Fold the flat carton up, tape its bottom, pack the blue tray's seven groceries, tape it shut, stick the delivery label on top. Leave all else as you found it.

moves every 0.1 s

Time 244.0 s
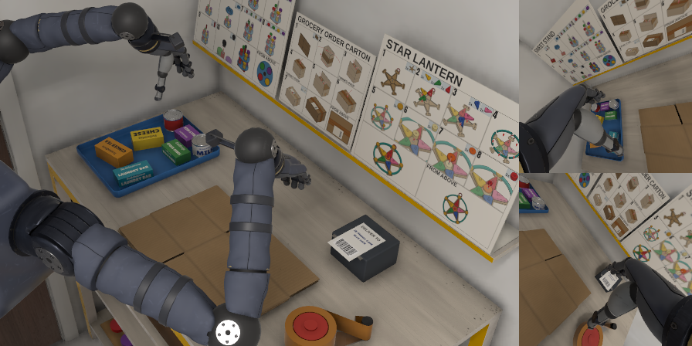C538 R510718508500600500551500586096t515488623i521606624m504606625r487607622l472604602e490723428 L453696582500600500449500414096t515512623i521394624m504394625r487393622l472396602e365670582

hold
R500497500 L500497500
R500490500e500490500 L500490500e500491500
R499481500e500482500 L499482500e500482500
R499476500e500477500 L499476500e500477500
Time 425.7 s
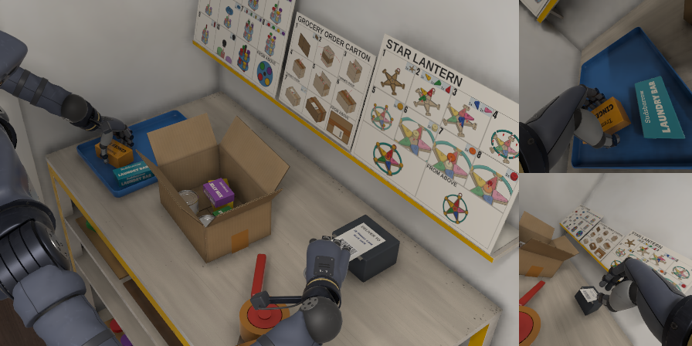C538 R530731474510577563512436576011t515534624i521560626m504560625r487560622l472562610e460731386 L402782632499600500436500423068t515495624i521412626m504411626r487411622l472409609e318691610

Li500504500m500505500r500505500l500505501
Lt500496500i500504500m500505500r500505500l500505500
Lt500496500i500504500m500505500r500505500l500504500
Lt500496500i500505500m500505500r500505500l500504500
Lt500496500i500505500m500505500r500505500l500505500
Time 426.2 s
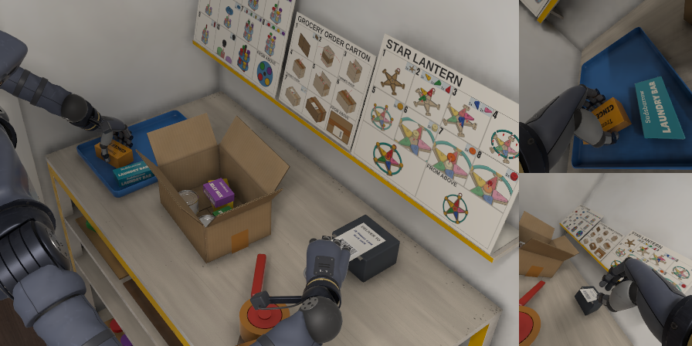C538 R530731474510577563512436576011t515534624i521560626m504560625r487560622l472562610e460731386 L402782632500600500436500423055t515489625i521419626m504419626r487419622l473417609e318691610

Lt500496500i500505500m500506500r500505500
Lt500501500i500505500m500506500r500505500l500504500
Lt499500500i500501500m500501500r500506500l500505500
Lt500492499i500502499m500501499r500501500
Lt500483498i500504499m500501499r500501500
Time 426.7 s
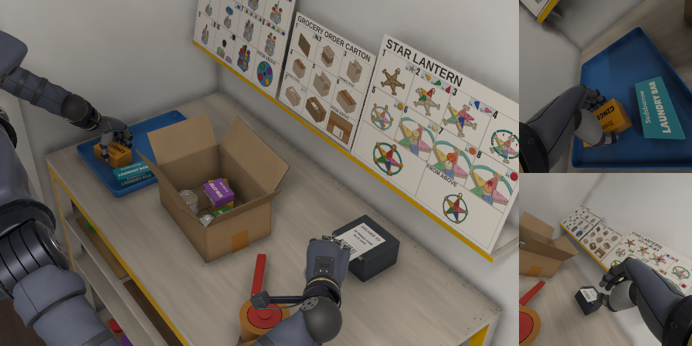C538 R530731475510577563512436576011t515534624i521560626m504560625r487560622l472562610e460731386 L402782632499600500436500423052t516489624i521422625m504422626r487423622l473424609e318691610

Lt501480498i500508499m500504499r500503499
Lt500483498i500509499m500505499
Lt499483498i500511499m500507499
Lr501504499
hold
Lt499482498l500501500
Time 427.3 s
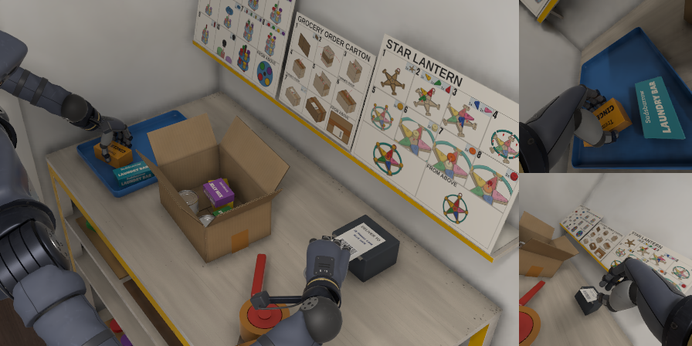C538 R530731475510577563512436576011t515534624i521560626m504560625r487560622l472562610e460731386 L402782632500600500436500423049t516487624i521423625m504423626r487424621l473424609e318691610

L499497500
L500485500
L501469500
L505453500499500499500
L510442501497501498500
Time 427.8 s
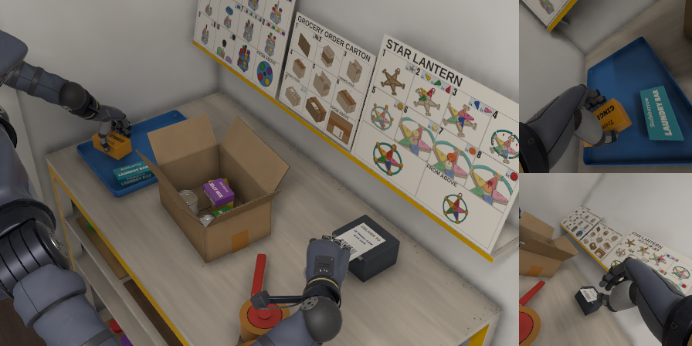C538 R530731475510577563512436576011t515534624i521560626m504560625r487560622l472562610e460731386 L402773632500600500436500423049t516488625i521423625m504423626r488424621l473424609e314686608

L516438503496501497500
L520439503495501497500
L523440503494500497500
L524441501494501497500
L527442498494501497500t498481497m501505499r500503500l501501500
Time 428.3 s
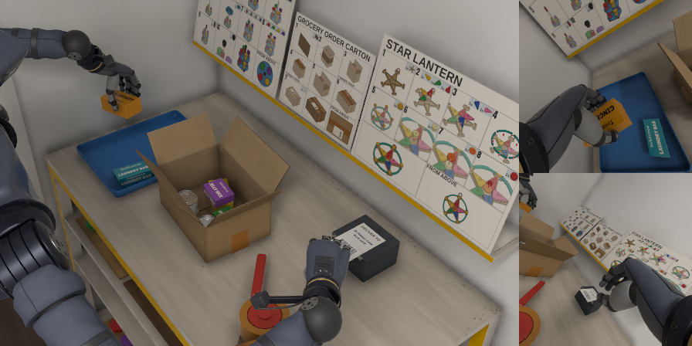C538 R530731475510577563512436576011t515534624i521560626m504560625r487560622l472562610e460731386 L414737633506599490435496424049t516488625i521423625m504423626r488424621l473424609e314685608

L531446494494501497500
L539457486494502497500e542525520
L546470477495504497500e551522519
L550483469496505498500e557518516
L550491463498505499500e560518511
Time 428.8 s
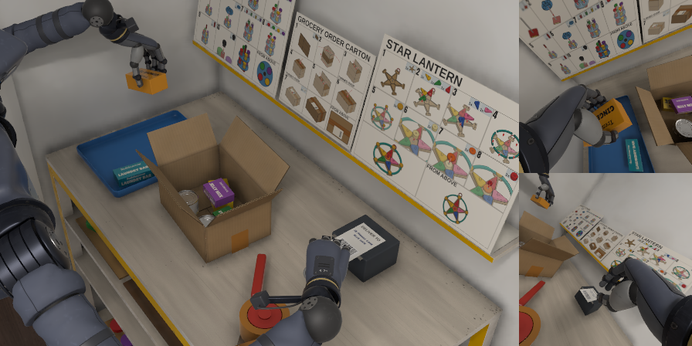C538 R530731475510577563512436576011t515534624i521560626m504560625r487560622l472562610e460732386 L435717623510597480431492428049t515488625i521423625m504423626r487424622l473424609e338697617

L550494459499505500500e559514507
L549498457499506500500
L547500456501506500500
L545501454502506501500
L543504452503507501500
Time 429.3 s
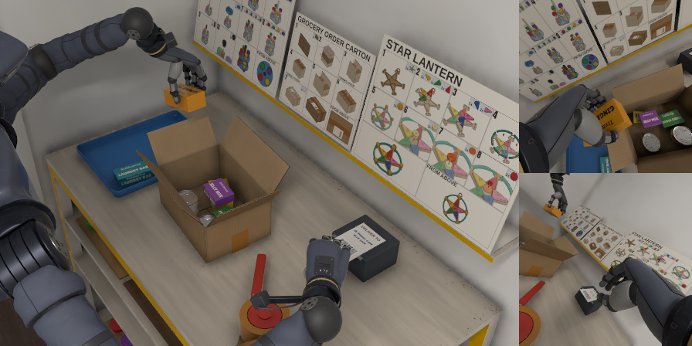C538 R530731475510577563512436576011t515534624i521560626m504560625r487560622l472562610e461731386 L461716600506598479423491436049t515488625i521423625m504423626r487424622l473424609e370703617

L541506450505507501500
L537509448506506501500
L534512446507506501500
L530516444509506501500e547499475
L526517445509505502500e544498473
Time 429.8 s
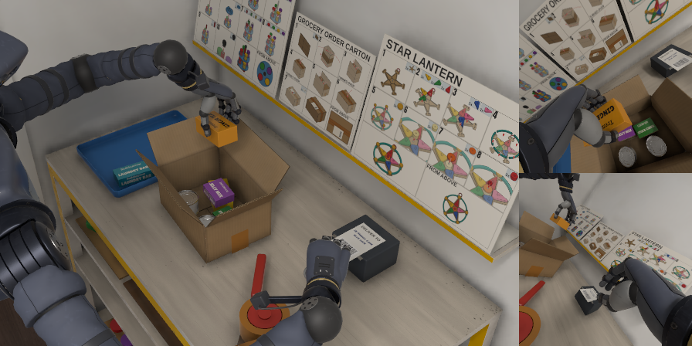C538 R530731475510577563512436576011t515534624i521560626m504560625r487560622l472562610e460731386 L481722572502600491416496445049t515488625i521423625m504423626r487424622l473424609e398704606

L521515454508504501500e537499474
L515512466506503501500
L507506482503502500500t500481497l499501500
L502502495
hold
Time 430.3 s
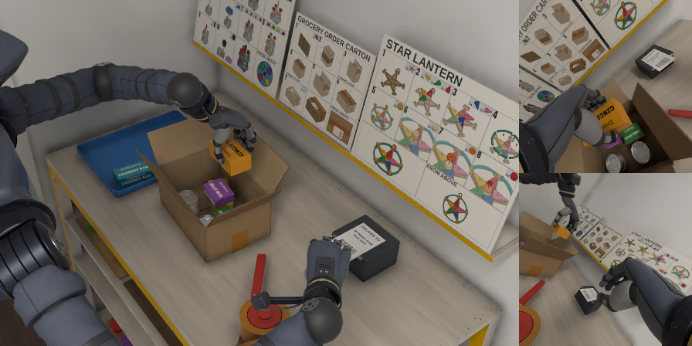C538 R530731474510577563512436576011t515534624i521560626m504560625r487560622l472562610e460731386 L488727556500600500414500449049t515487625i521423625m504423626r487424622l472424609e411704597

hold
L500514500
L501530499
L500546499
L500556500e491527499
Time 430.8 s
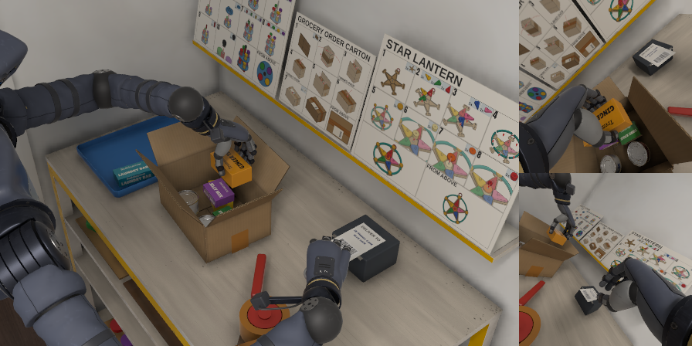C538 R530731474510577563512436576011t515534624i521560626m504560625r487560622l472562610e460731386 L488739556500600500414500449049t516487625i521423625m504423626r487424622l472424609e409710597

L500561500e490528498
L500559500e490526497
L499552500e492523496
L499543500e493519496
L499529500m500505499l501501500
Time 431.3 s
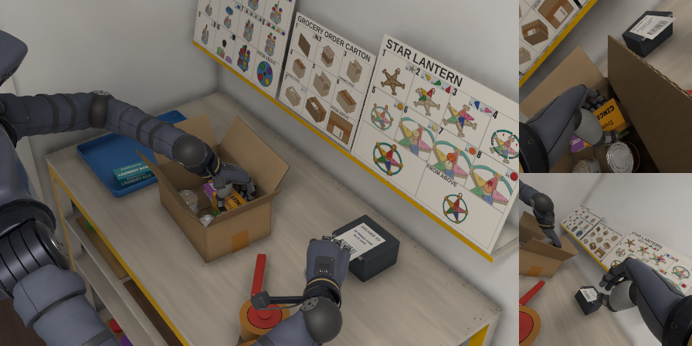C538 R530731474510577563512436576011t515534624i521560626m504560625r487560622l472562610e460731386 L488768556500600500414500449049t516487625i521423625m504423626r487424622l472424609e404724596

L499517500t500486498i500507499m500504499r500503500
L500507500t500495500i500502500m500501500r500501500
Lt500501500i500499500m500499500r500499500l499499500
Lt500502500i500498500m500498500r500497500l499497500
Lt500502500i500497500m500496500r500496500l499496500
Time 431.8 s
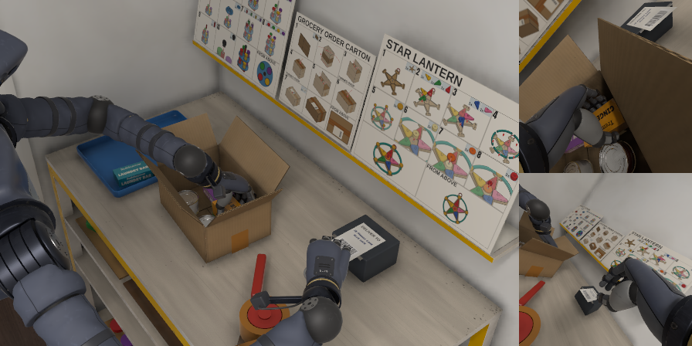C538 R530731474510577563512436576011t515534624i521560626m504560625r487560622l472562610e460731386 L488773556500600500414500449053t516490625i521422625m504422626r487422622l472423609e403726595

Lt500503500i500496500m500496500r500495500l500495500
Lt499505500i500493500m500493500r500492500l501493500
Lt499502500
hold
Lt500499500l500498500
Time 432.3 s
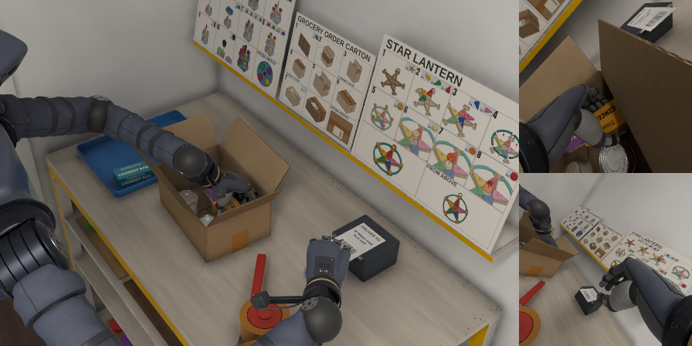C538 R530731474510577563512436576011t515534624i521560626m504560625r487560622l472562610e460731386 L488773556500600500414500449064t515493625i521414625m504414626r487413622l473413609e403726595

Lt500499500
Ll500498500
Ll500498500
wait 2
L500488500
L500474500
L500458500
L499446500e509474505
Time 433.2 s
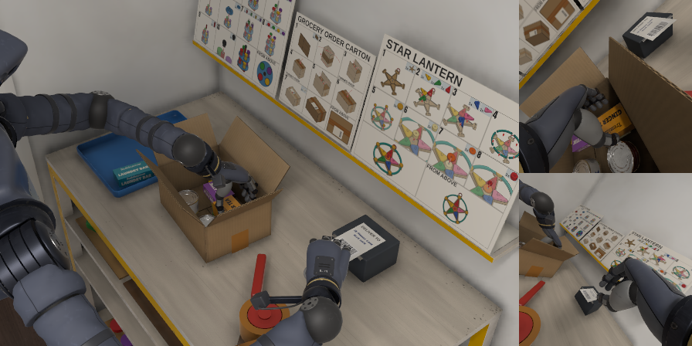C538 R530731475510577563512436576011t515534624i521560626m504560625r487560622l472562610e460731386 L488762556500600500414500449064t515493625i521414625m504414626r487413622l473412609e404722596

L499437500e511468505
L497436503500501501500e508468506
L486443513500507501500e492473515
L474453526500513500500e471479527
L462469538500518500500e450487535
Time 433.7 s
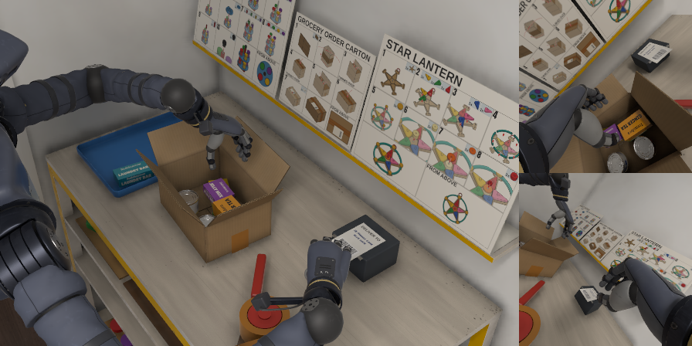C538 R530731474510577563513436576011t515534624i521560626m504560625r487560622l472562610e460731386 L482731562500600500409500458064t515493625i521414625m504414626r487413622l473412609e402707604

L455482544500522500500
L453489546500524500500
L453491546499524501500
L453491545499525501500
L452493544500527500500
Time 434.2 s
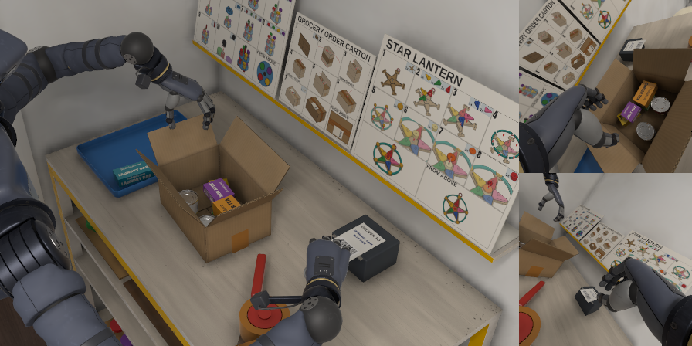C538 R530731475510577563512436576011t515534624i521560626m504560625r487560622l472562610e460731386 L458724586500600500400500500064t515493625i521414625m504414626r487413622l473412609e365703618

L450497543500530500500
L448502540500533500500
L450508532500535501500
L454514524500537501500
L458524517500537501500
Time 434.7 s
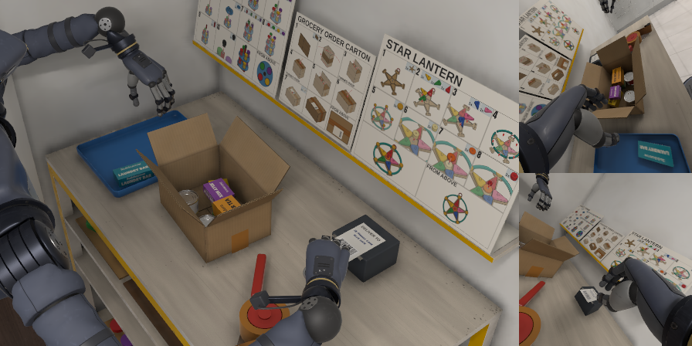C538 R530730475510577563512436576011t515534624i521560626m504560625r487560622l472562610e460731386 L433725604500600500415500552064t515493625i521414625m504414626r487413622l473412609e337699617

L461534513500536501500
L467548510500530501500
L474558509500522501500
L483564506500512501500
L491563505e500508499
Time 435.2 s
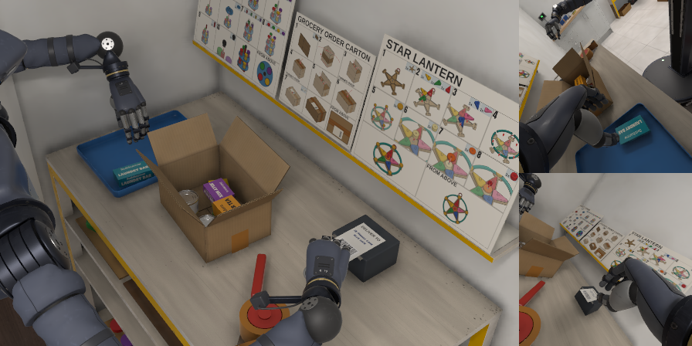C538 R530731475510577563512436576011t515534624i521560626m504560625r487560622l472562610e460731386 L415752611500600500453500588064t515493625i521414625m504414626r487413622l473412609e331701615

L495553503500501500500
L497539502
L497522501
L499507500
L500500500
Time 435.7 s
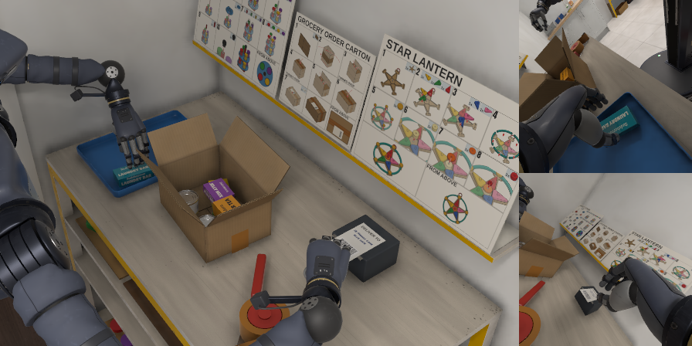C538 R530731475510577563512436576011t515534624i521560626m504560625r487560622l472562610e460731386 L413770612500600500454500589064t515493625i521414625m504414626r487413622l473412609e332704615

hold
L500501500
L498510502
L496519503
L496524503
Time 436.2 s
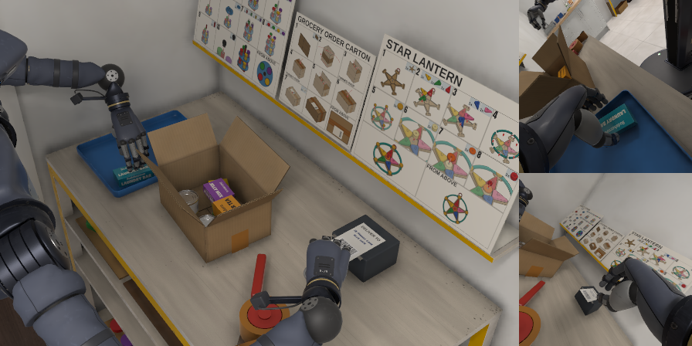C538 R530731474510577563512436576011t515534624i521560626m504560625r487560622l472562610e460731386 L413774612500600500454500589064t515493625i521414625m504414626r487413622l473412609e332706615

L498525501
L499520500
L499514500
L500507500
hold
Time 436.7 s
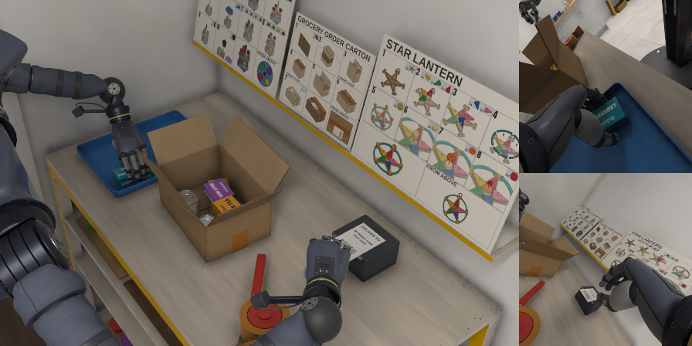C538 R530731475510577563512436576011t515534624i521560626m504560625r487560622l472562610e460731386 L412783613500600500454500589064t515493625i521414625m504414626r487413622l473412609e334709614

L500500500
Lt500496500i500504500m500504500r500504500l500504500
Li500505500m500505500l500505500
Lt500496500m500505500r500505500
Lt500496500i500505500m500505500r500505500l499504500
Lt500496500i500505500m500506500r500505500l499504500
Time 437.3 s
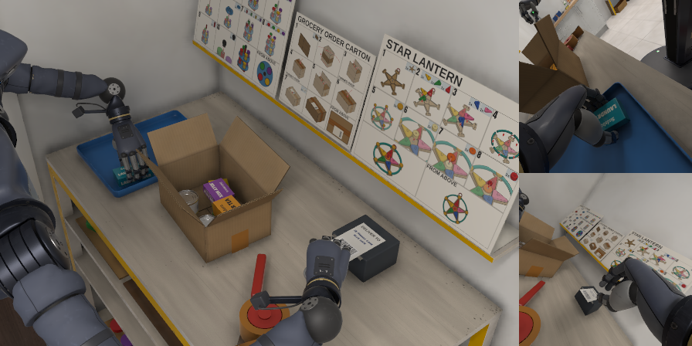C538 R530731474510577563512436576011t515534624i521560626m504560625r487560622l472562610e460731386 L412784613500600500454500589054t515488625i521419625m504419626r487419622l473417609e334709614

Lt500496500i500505500m500506500r500505500l500504500
Lt500496500i500505500m500506500r500505500l500504500
Lt500501500i500505500m500501499r500506500l500505500
Lt500499500i500501500m500501499r500507500l500506500
Lt500492499i500502499m500502499r500501499l500505500
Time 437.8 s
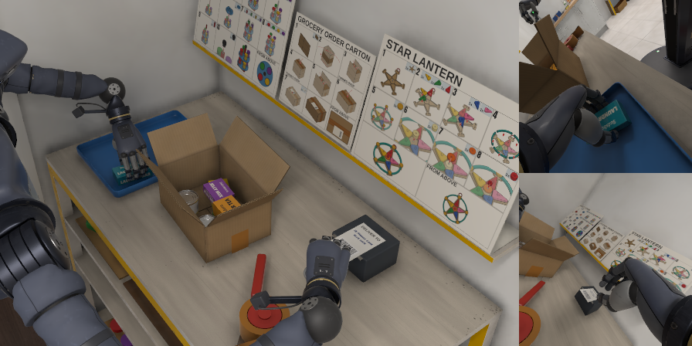C538 R530731474510577563512436576011t515534624i521560626m504560625r487560622l472562610e460731386 L412784613500600500454500589048t515488625i521425626m504424625r487426622l472425609e334709614

Lt500483498i500505499m500504499r500502499
Lt501481497i499508498m500505499r501504499
Li499509499r501504499
Lt500483497i499511498m500507498l500502500
Lm500507499
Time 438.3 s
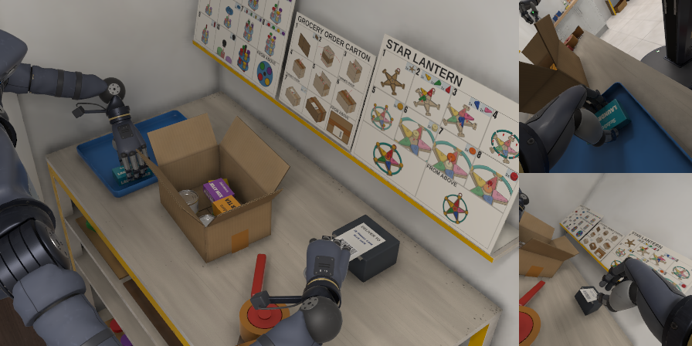C538 R530731475510577563512436576011t515534624i521560626m504560625r487560622l472562610e460731386 L412784613500600500454500589045t516485624i521425625m504426625r487426621l473429609e334709614

hold
hold
L500484500
L500467499
L496451495499499499500
L491441491497499498500
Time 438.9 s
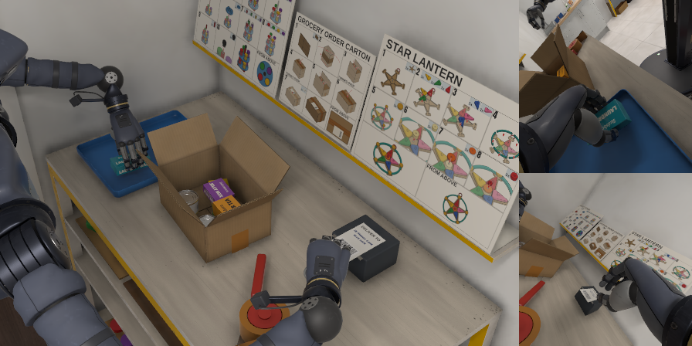C538 R530731475510577563512436576011t515534624i521560626m504560625r487560622l472562610e460731386 L411771612500600499454501589044t516485624i520426625m504426625r488426621l473429609e331704614

L486437487495499498500
L485438484493499498500t498482497
L487438484493499498500
L493438485494500498500
L508445481495501499500
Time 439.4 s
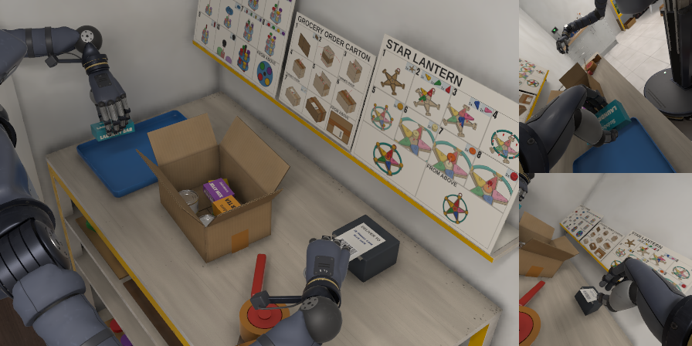C538 R530731475510577563512436576011t515534624i521560626m504560625r487560622l472562610e460731386 L405738604505599489453512587044t516485624i520426625m504426625r488426621l473429609e320690611

L525454477496501500500i501509499r500502500
L542472474e542527516
L554488473499500501500e556531516
L561497474501500502500e567528513
L562501476503500502500e571522507
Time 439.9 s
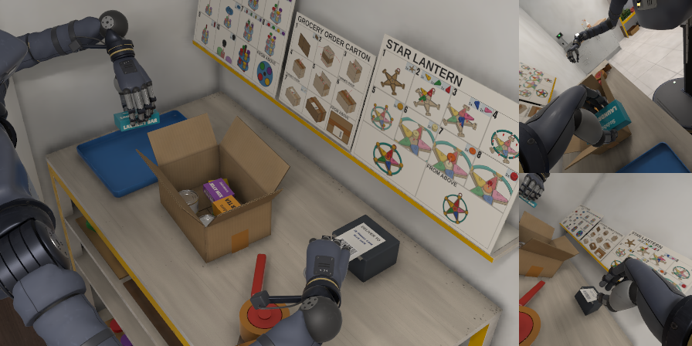C538 R530731475510577563512436576011t515534624i521560626m504560625r487560622l472562610e460731386 L428724590503599486454513588045t515485624i522426625m504426626r488426622l473429609e344703618

L563502480505499501500e569514501
L564504484505498501500e566507496
L564507487506497501500
L562508490506497500500
L553507493506497500500
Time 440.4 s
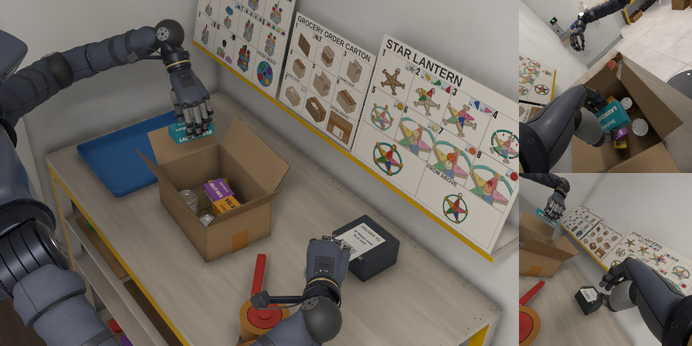C538 R530731475510577563512436576011t515534624i521560626m504560625r487560622l472562610e460731386 L462727582500600496450503587044t515485624i522426625m504426626r488426622l473429609e380707614

L539506495505498500500
L520503498
hold
L499500502t501482497m500507498
hold
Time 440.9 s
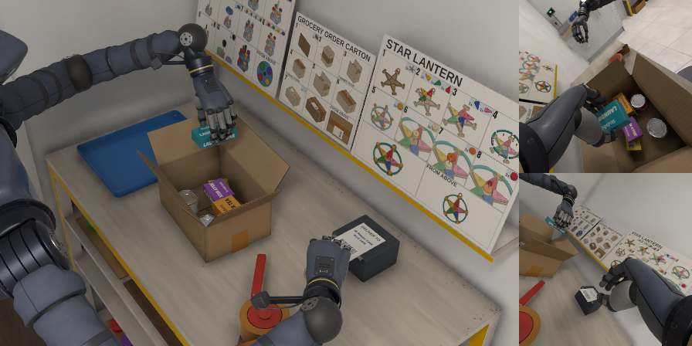C538 R530731475510577563512436576011t515534624i521560626m504560625r487560622l472562610e460731386 L472728580499600500449500586044t515485624i522426625m504426626r488426622l473429609e390706611

L500500501500500499500
hold
L500506500
L500518499
L500533499
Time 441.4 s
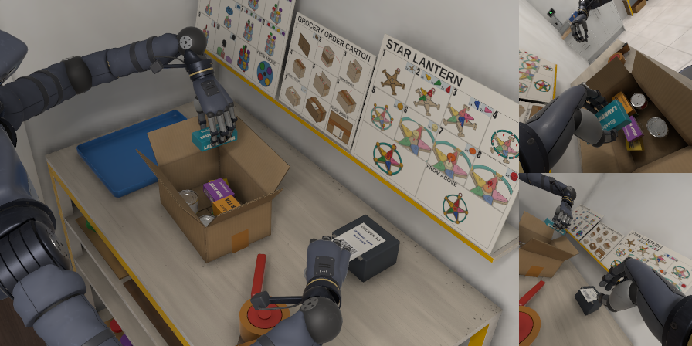C538 R530731474510577563512436576011t515534624i521560626m504560625r487560622l472562610e460731386 L473732580500600500449500586044t516485624i522426625m504426625r488426622l473429609e389708611

L501545499
L500552499
L500553500e494520496
L499548500e495515497
L499538500e497514496
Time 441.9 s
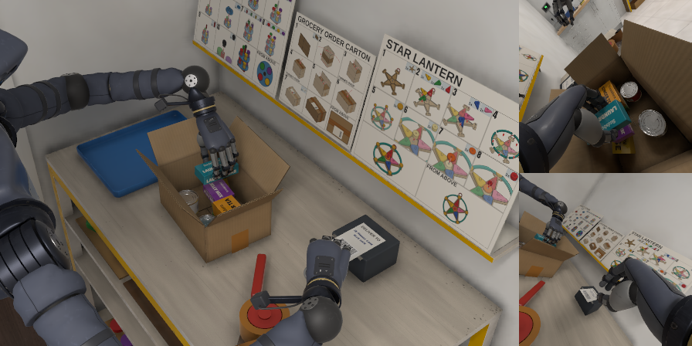C538 R530731475510577563512436576011t515534624i521560626m504560625r487560622l472562610e460731386 L473758580500600500449500586044t516485624i522426625m504426625r488426622l473429609e386718609

L500527500e498512496
L500517499
L500510500t500491499i500505499m500503499r500501500
Lt499500500i500501500m500501500r500501500
L499500500t500501500i500498500m500498500r500498500l500498500
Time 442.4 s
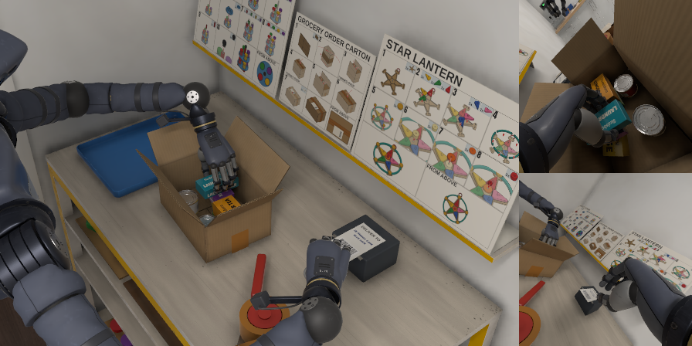C538 R530731474510577563512436576011t515534624i521560626m504560625r487560622l472562610e460731386 L473767580500600500449500586046t516486624i522425625m504426625r488426622l473429609e385722607

Lt500502500i500497500m500497500r500497500l500497500
Lt500503500i500496500m500496500r500495500l500495500
L500500500t500506500i500493500m500492500r500491500l500489500
Lt499503500r500493500
Lt499500500
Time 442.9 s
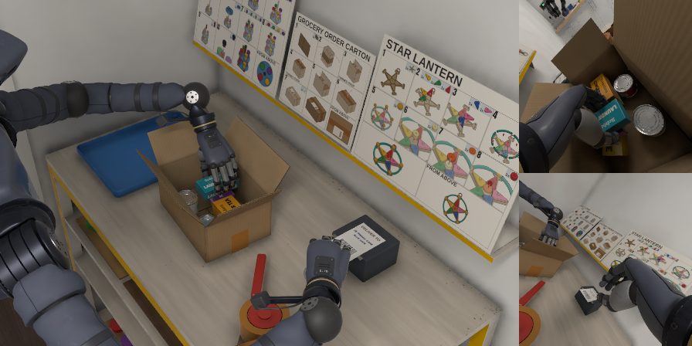C538 R530731474510577563512436576011t515534624i521560626m504560625r487560622l472562610e460731386 L473767580500600500449500586059t516492624i522418626m504418626r488417622l473419610e385722607

Lm500499500l500495500
hold
Li499500500
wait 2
R494503506501495501500 L500489500
R489506513503489502500 L500476500
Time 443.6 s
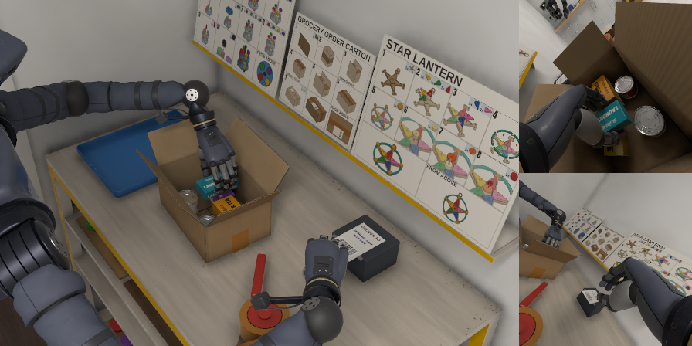C538 R528731476506576565509435575011t515534624i521560626m504560625r487560622l472562610e461732387 L473764580500600500449500586058t515490624i521417625m504417626r487416622l473414610e385722608

R485509519505485502500 L500461501
R481512523506483503500 L500451501
R478513526506482503500 L499443501
R477514528507481503500 L498440503500501500500t500504500i500496500m500496500r500496500l500496499e507471506
R476514529508481502500 L496440509501501499500t500512500i500487500m500487500r500487500l500492498
